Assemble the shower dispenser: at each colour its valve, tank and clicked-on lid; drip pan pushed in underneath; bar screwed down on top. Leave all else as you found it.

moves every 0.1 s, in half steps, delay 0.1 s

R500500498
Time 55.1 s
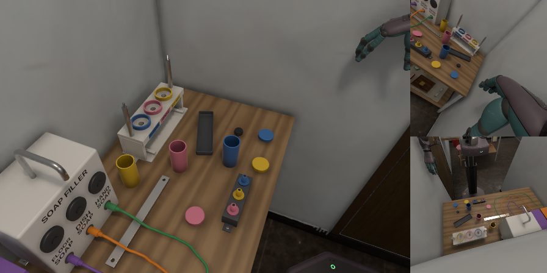C547 R618604417500600500408500539096t515488623i521606624m504606625r487607622l472604602e643480360

hold
Ri501500500r500489501l500498501
Ri502500500m501500500r500458494l502476507
Rm502500500r502437467l506446496
Rm502500500r503451448l507440468
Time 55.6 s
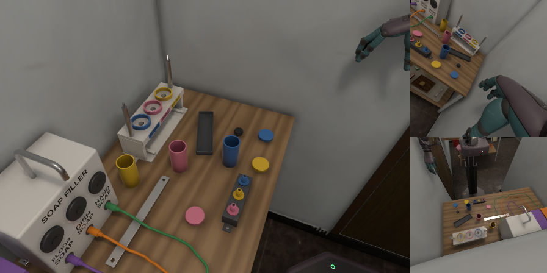C547 R618605417500600500408500539096t515488623i523605624m505606625r488560612l474575609e643480361

Ri501500500r502479458l505464455
Rl501490466
hold
R499498498t500501500i500499500m500499500r500501495l500501494
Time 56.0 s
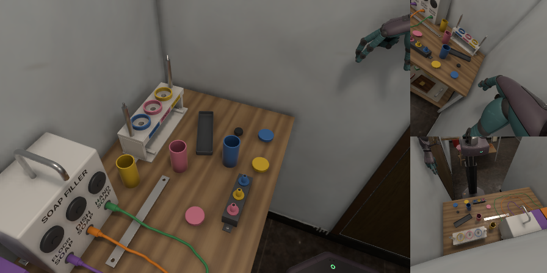C547 R618605417500600500408500539096t515488623i524605624m506606625r490539570l478538563e643480360

R491492496t500512501i500485501m500488500
R479482495t500512501i500485501
R453480491500498500500t500514501i500488500m500488500
R419488485500496500500t500513500i500489500m500488500
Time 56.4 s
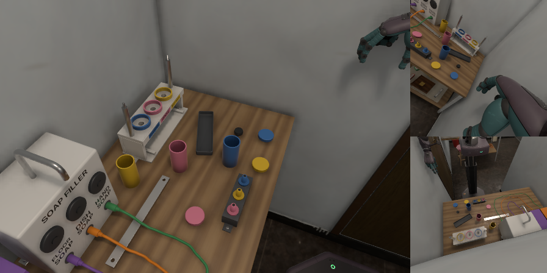C547 R615603417500600500408500539076t515501624i524590625m506594625r490540566l478539560e642479359

R392500479500494500500t500513500i500488500m500488500
R374508476500494500500t500513500i500488500m500488500
R365512472500494500500t500511500i500494500m500488500
R361514471500494500500t500508500i500495500m500495500
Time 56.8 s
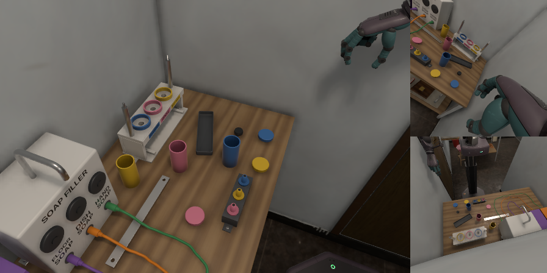C547 R597603414500600500407500536045t515517625i524576625m506578625r490540566l478539560e636478360

R365516464500494500500t500502500i500496500m500495500
R369518455502494500500t500499500i500499500m500499500
R377518436502494500500t501509498i500495499m500493498r500500499l500500499
R387518420501494502500t500501500i500499500m500499500r501500500l501500500
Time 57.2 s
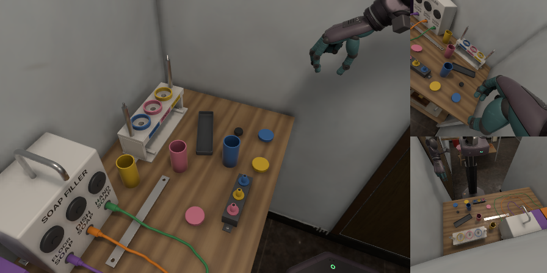C547 R578606409500600500406501533039t515519624i524573625m506574625r490540566l478539560e631480363

R406518412500494502500t501510498i500494499m500495499r500500498l501500499
R427518411500494500500t499497501i500502501m500501501r500500501l500500501
R445516413498494500500i500502500
R452516406498494500500r500500501e618606581
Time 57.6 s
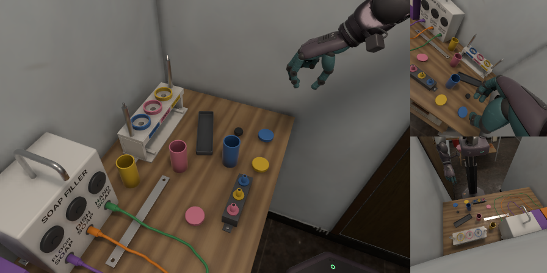C547 R563609397500600500405500531031t515525624i524571625m506571625r490540566l479539559e632483368

R453512394500494500500t500498500i500501500
R453510384501494502500
R455508376e539626577
R459510369503496503500e499614572
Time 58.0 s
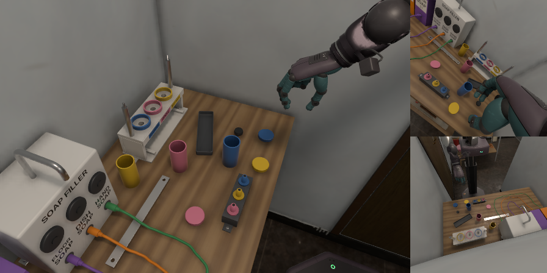C547 R554612378501600499404501527036t515521624i524573625m506572625r490540566l478539560e649505383

R465514362501494502500e468604566
R473514362501494502500e441594558
R479516363500494502500e420586551
R484514377500494500500e412574543
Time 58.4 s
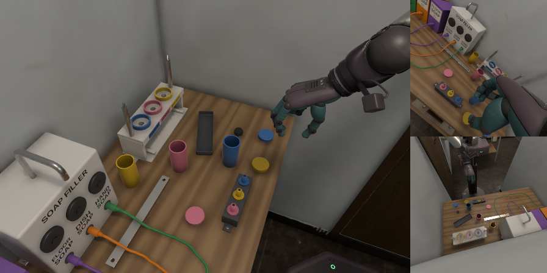C547 R549615356500600500403500524036t515521624i524573625m506572625r490540566l478539560e642520393

R489510397
R495508427500496500500
R498504458
hold
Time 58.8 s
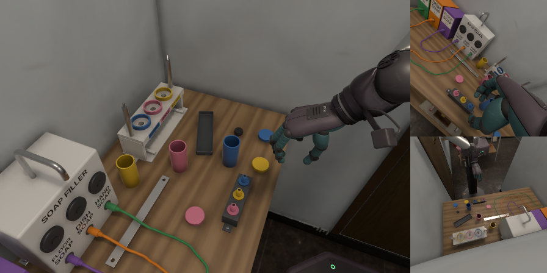C547 R547616343500600500402500522036t515521624i524573625m506572625r490540566l478539560e631528397

hold
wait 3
B501500500
B509498500
B524496500
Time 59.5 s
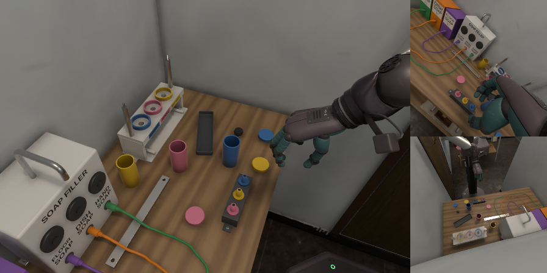C547 R546616342500600500402500522036t515521624i524573625m506572625r490540566l478539560e630528397

B539493500
B548491500
B550491500
B544492500
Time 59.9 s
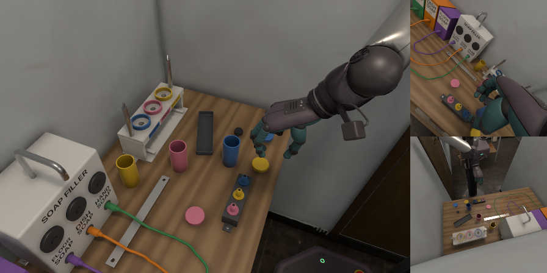C547 R532617352500600500402500522036t515521624i524573625m506572625r490540566l478539560e613528408

B530495500
B513498500
hold
hold
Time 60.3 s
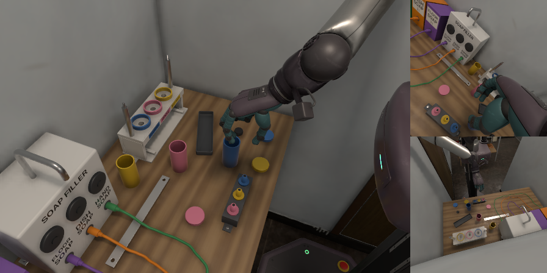C547 R522617359500600500402500522036t515521624i524573625m506572625r490540566l478539560e607528413

hold
hold
hold
hold
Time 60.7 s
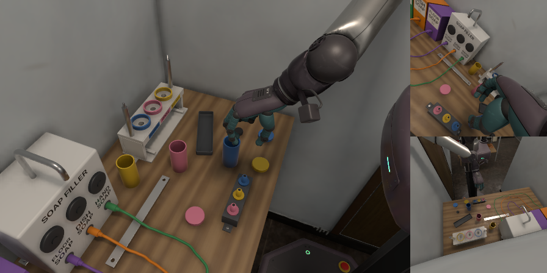C547 R523616358500600500402500522036t515521624i524573625m506572625r490540566l478539560e607528413

hold
hold
R502502499
R502512499e500514500
R500530498e500530500
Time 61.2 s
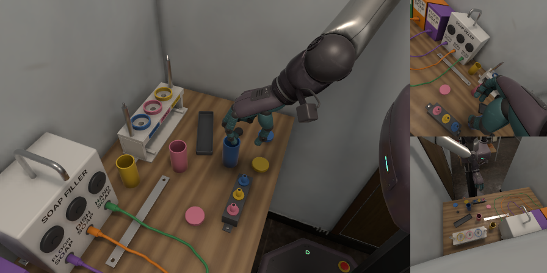C547 R523617358500600500402500522036t515521624i524573625m506572625r490540566l478539560e606529413

R500548498e498548500
R500564498e498564501
R502572499e497572503
R502568499e498568501
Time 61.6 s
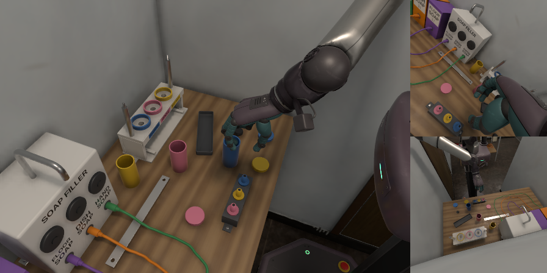C547 R523625358500600500402500522036t515521624i524573625m506572625r490540566l478539560e606538413

R502562499e500562500
R500560498e500562500
R500560498e500562500
R500554498e502556499
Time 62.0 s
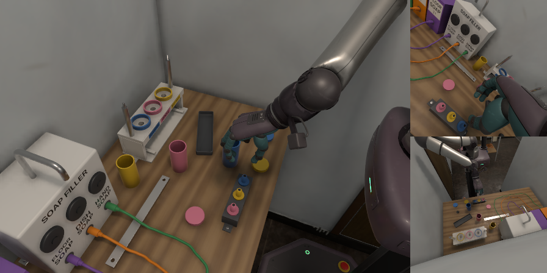C547 R523634358500600500402500522036t515521624i524573625m506572625r490540566l478539560e606545413

R502540500e505542497
R502522500e507522497
hold
hold
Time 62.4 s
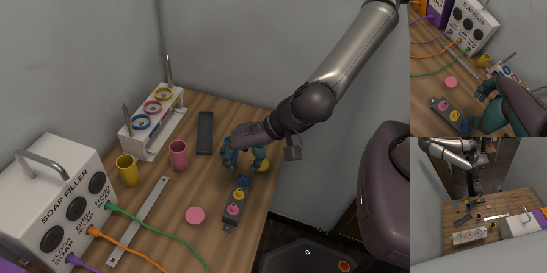C547 R523641358500600500402500522036t515521624i524573625m506572625r490540566l478539560e606553413

R500502498
hold
hold
hold
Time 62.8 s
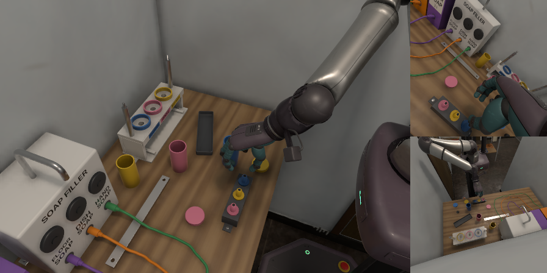C547 R523641358500600500402500522036t515521624i524573625m506572625r490540566l478539560e606553413

R502500499
hold
R505498497
hold
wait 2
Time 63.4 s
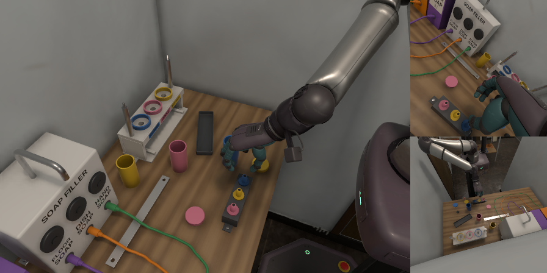C547 R523641358500600500402500522036t515521624i524573625m506572625r490540566l478539560e607553413

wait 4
R502500499
hold
hold
R500500498
R499508496e486492499
R495520495500498502500e465476492
R494536492e437458487
R494548492501494502500e415444478
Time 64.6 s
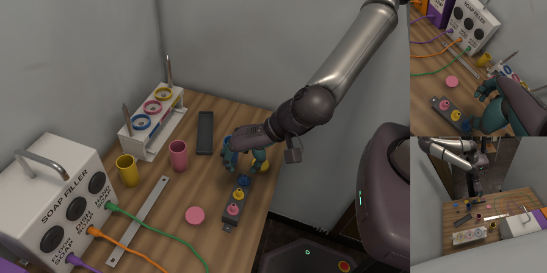C547 R523643357500600500402500521036t515521624i524573625m506572625r490540566l478539560e602550412

R497556493501492502500e400436470
R505556497500490500500e401432460
R510548500500488500500e408434456
R511538505500490498500e425444460
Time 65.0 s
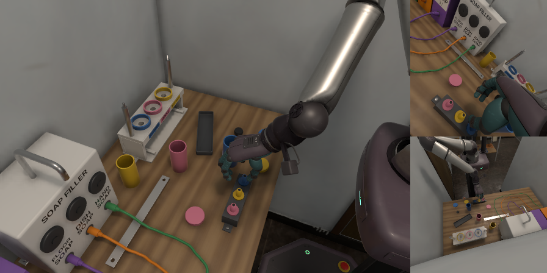C547 R522652356499600500401499517036t515521624i524573625m506572625r490540566l478539560e587540407

R511524505500492498500e448460467
Re470476480
hold
hold
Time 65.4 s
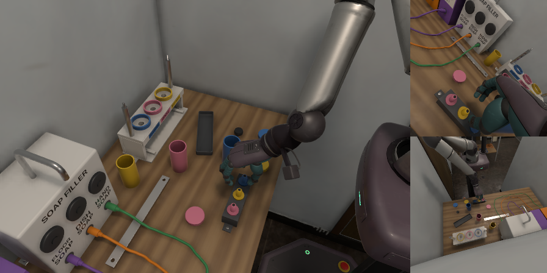C547 R524656357500600500401500513036t515521624i524573625m506572625r490540566l478539560e580535403

hold
hold
R502516500t500505500i500495500m500495500
R504532501
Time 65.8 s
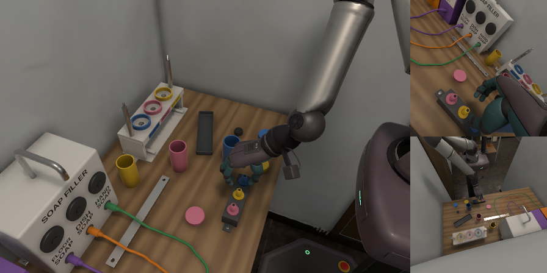C547 R524656357500600500401500513034t515522624i524571625m506571625r490540566l478539560e580536404

R504546501t500505500i500495500m500495500
R502550499t500504500i500495500m500495500
R502548499t500504500i500495500m500495500
R502544499t500504500i500494500m500495500e491554519
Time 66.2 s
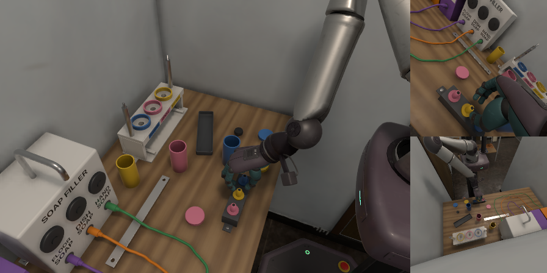C547 R524663357500600500401500513022t515528624i524565626m506565626r490540566l478539560e578542406

R502534499500500500500t500504500i500494500m500495500e495544513
R502526499t500504500i500494500m500495500e497532512
R502516499t500504500i500494500m500494500e497522505
R500510498t500504500i500494500m500494500e497514503
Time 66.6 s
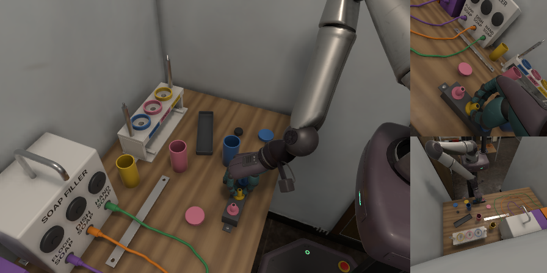C547 R524669357500600500401500513011t515532625i524558626m506558626r490540566l478539560e577551409

Rt500502499i500498499m500499499l501500499e498508501
Rt500507498i499498498m500498498r500500498l501500498
R502502499t501512496i499496498m500497497r500500497l501500497
Rm500496498r500500497
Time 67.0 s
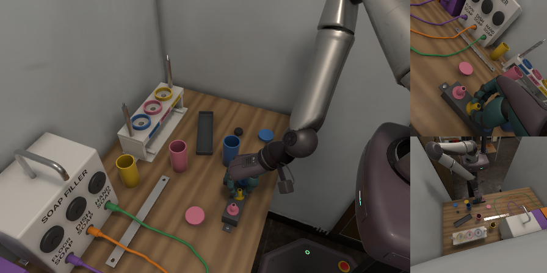C547 R524669357500600500401500513008t515533624i524556625m506557625r490540565l479539558e577551409

Rt501511497i499494498m500495498r500500497l501500497
Ri498494498r500500497
Rr500500497l500500498
Rr500500497l500500498
